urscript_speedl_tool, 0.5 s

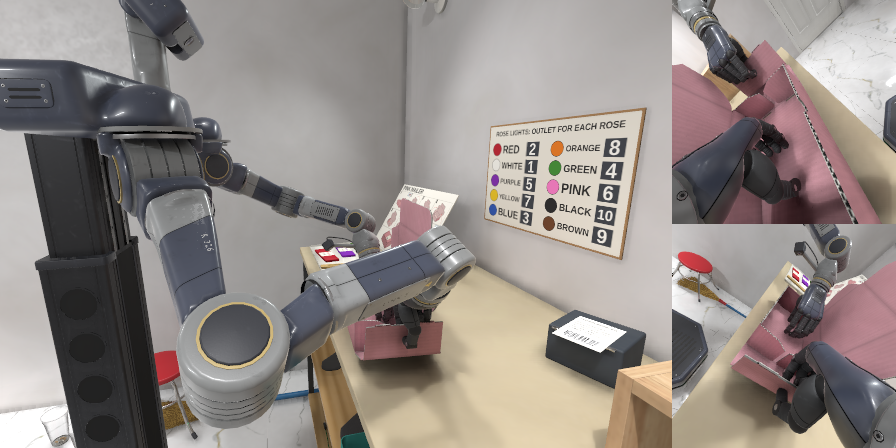R 122 348 574, 0 100 4, -7 -4 100, 0, tips 17 32 107, 20 46 106, 7 43 69, -10 41 63, -21 40 56. L 93 396 788, 9 100 1, -24 1 97, 48, tips 16 -14 124, 21 -77 126, 4 -78 125, -13 -78 121, -27 -80 109. Base. Camera 414, 0 21 98, 100 2 0

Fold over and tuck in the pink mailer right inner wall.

speedl(in_tool([0.004, 0.106, -0.055, 0.71, 0.00, 0.00]), a=5) # right
rq_move(255) # right
set_thumb([0.000, 0.001, -0.002]) # right
set_index([0.002, -0.002, -0.001]) # right
set_middle([0.000, 0.000, -0.009]) # right
set_ring([0.000, 0.004, -0.002]) # right
set_little([-0.001, 0.003, -0.004]) # right
speedl(in_tool([0.001, 0.000, -0.001, 0.00, 0.00, 0.00]), a=5) # left
rq_move(101) # left
set_thumb([-0.001, -0.005, 0.001]) # left
set_index([0.003, -0.003, -0.003]) # left
set_middle([0.000, 0.000, 0.000]) # left
set_ring([0.000, 0.000, 0.000]) # left
set_little([0.000, 0.000, 0.000]) # left
set_base([0.000, 0.000, -0.002])
